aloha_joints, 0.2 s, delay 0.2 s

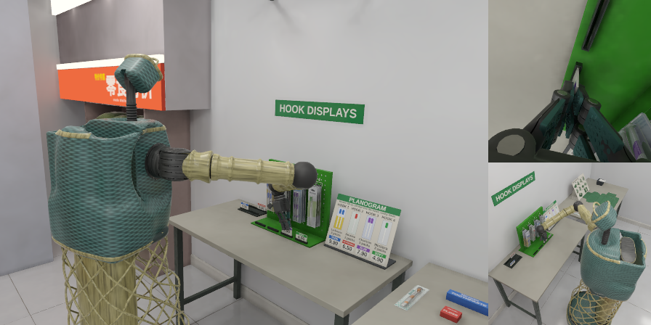R joints 84 63 74 105 71 88 -28, 667 -468 61, -8 -33 -94, 96 -29 2, 2. Torso joints 694. Base. Camera -1027 -1177 798, 85 49 -21, 50 -86 2
[1.466, 1.108, 1.297, 1.826, 1.237, 1.528, -0.487, 0.02, 0.694, 0.000, 0.000, 0.000]

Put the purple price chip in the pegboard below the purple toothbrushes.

[1.460, 1.102, 1.291, 1.814, 1.240, 1.522, -0.492, 0.00, 0.694, 0.000, 0.000, 0.000]
